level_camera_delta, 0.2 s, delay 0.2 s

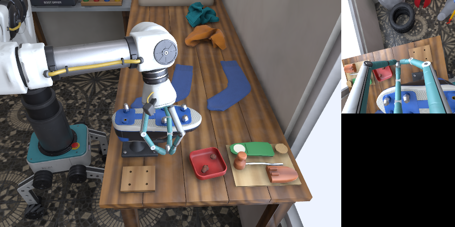R 0 565 445, 14 96 -25, -73 27 62, 11, tips 0 -11 198, 10 6 198, -12 7 198. Base. Camera 710, 1 70 72, 100 -1 0

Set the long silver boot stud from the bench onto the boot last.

R475477516478396527499t500518493i477486489m523487490 B500500500
